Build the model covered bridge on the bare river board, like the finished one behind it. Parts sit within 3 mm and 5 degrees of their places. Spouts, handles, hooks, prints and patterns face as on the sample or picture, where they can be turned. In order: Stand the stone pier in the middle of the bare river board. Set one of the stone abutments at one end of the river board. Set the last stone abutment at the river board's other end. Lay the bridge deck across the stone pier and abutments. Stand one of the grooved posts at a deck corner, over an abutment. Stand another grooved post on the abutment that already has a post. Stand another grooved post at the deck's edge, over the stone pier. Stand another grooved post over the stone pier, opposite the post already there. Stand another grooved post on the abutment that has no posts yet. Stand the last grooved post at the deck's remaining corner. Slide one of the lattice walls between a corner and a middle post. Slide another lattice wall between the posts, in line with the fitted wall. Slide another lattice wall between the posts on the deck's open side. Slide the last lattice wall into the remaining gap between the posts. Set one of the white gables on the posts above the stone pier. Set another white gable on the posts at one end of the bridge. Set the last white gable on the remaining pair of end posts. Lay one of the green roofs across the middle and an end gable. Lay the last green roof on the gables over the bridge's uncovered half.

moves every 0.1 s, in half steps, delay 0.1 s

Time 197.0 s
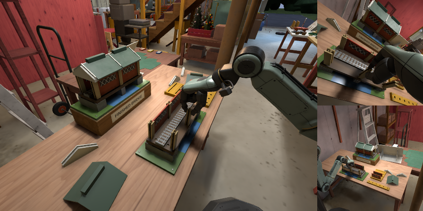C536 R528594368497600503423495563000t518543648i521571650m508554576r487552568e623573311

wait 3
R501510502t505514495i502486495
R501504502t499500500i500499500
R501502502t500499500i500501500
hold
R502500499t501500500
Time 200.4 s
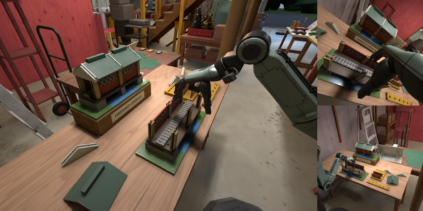C536 R528584368497600503423496563115t520488648i531624650m508625650r487549580e619574313

R506496531500498500500t499511500i500490500m500490500
R506496540t499511500i500490500m500490500
R508496548502498499500t500510500i500490500m500489500
R509496554502498499500t500511500i500489500m500489500
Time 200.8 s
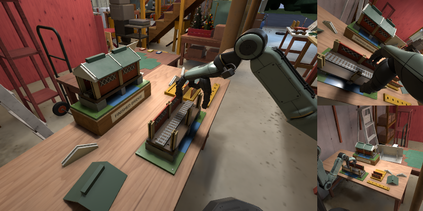C536 R529584375497600502422496563088t519502649i531609650m508611650r487549580e616574315

R511494558500498500500t500511500i500490500m500489500
R511494558500498500500t500510500i500489500m500489500
R509494559500496500500t500509500i500489500m500489500
R509496559t500509500i500489500m500489500
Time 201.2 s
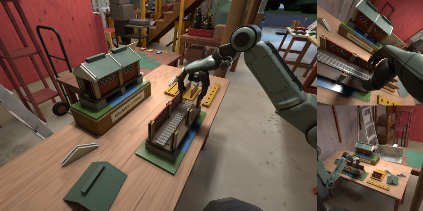C536 R532583387498600502421497561062t519515649i531596650m508597650r487549580e611573321

R511496558t500509500i500489500m500489500
R511494558502498499500t500510500i500489500m500489500
R511494558502496499500t500510500i500494500m500489500
R509494559t500511500i500494500m500494500
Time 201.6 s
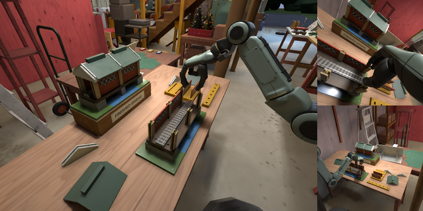C536 R534582401498600502420497559037t519526649i531582650m508583650r487549580e607572328

R509494559501498502500t500500499i500498500m500499500
R511496558t501507498i500493498m500496498r500500499
R511496558500498500500t500501500i500498500m500498500r500499500
R509494559500496500500t500503500i500499500r500499500
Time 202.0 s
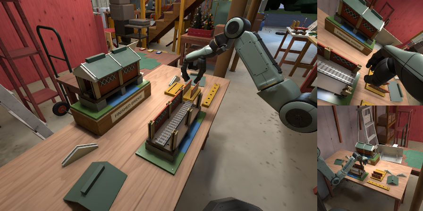C536 R536581414497600502418496558024t519533648i531576650m508577650r487549580e604570337

R509494559t500502501r500500501
R511494558502498499500t500506499i500496499m500496499r500501499
R511494558502498499500t500500501i501500500m501500500r500501500
R511496558500498500500t499500500i500501500
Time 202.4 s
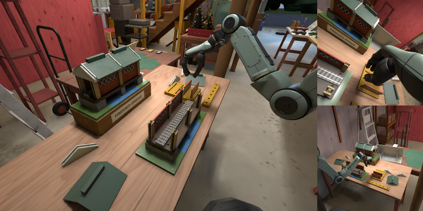C536 R538580427497600502417497556017t520537648i531574650m508574650r487548580e602566347

R511496558500498500500t500499500m500502500
R509498559501496502500
R509504559501496502500
R511512553502496499500
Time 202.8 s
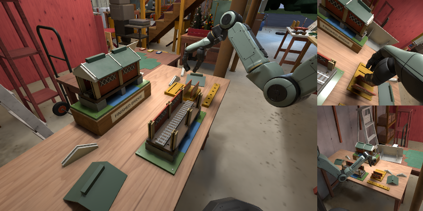C536 R540579440497600501416497554018t519538648i531575650m508575650r487549580e600562357

R510516547
R507522542
R506530536
R504536528
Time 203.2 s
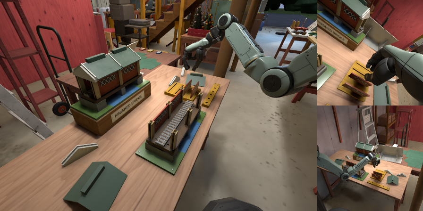C536 R543583451498600502415497552018t520538648i531575650m508575650r487549580e600558364

R504542520
R504546516
R501546511
R501542506
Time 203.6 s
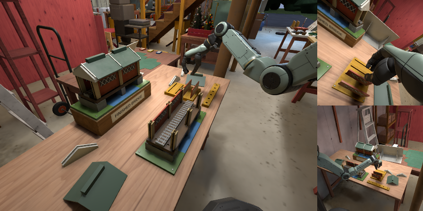C536 R543592457497600502415497552018t520538648i531575650m508575650r487549580e601557366

R501536502
R500528500
R500520500
R500512500
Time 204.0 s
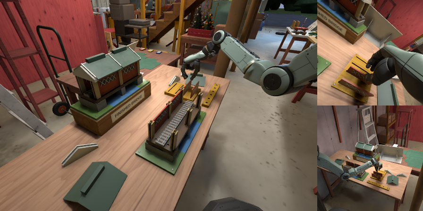C536 R543600457497600502415497552018t520538648i531575650m508575650r487549580e601558365

hold
hold
hold
R500512500500498500500
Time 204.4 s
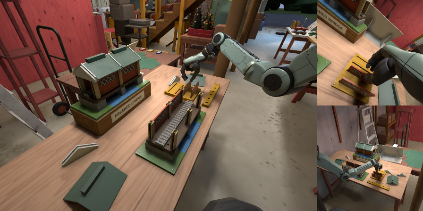C536 R543602457497600502415497552018t520538648i531575650m508575650r487549580e601558364

R500526500t500501500i500499500m500499500
R500532500t500504500i500495500m500496500
R500530500
R500522500i500495500m500496500
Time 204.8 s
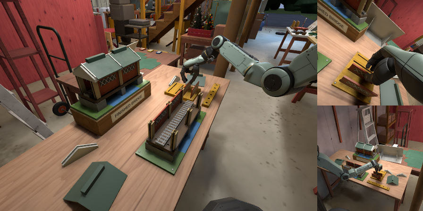C536 R543607457497600502414497551015t520539648i531574650m508574650r487549580e601558364

R499514498t500503500i500495500m500495500
Rt500503500i500495500
Ri500495500m500495500
Rt500503500i500495500m500495500
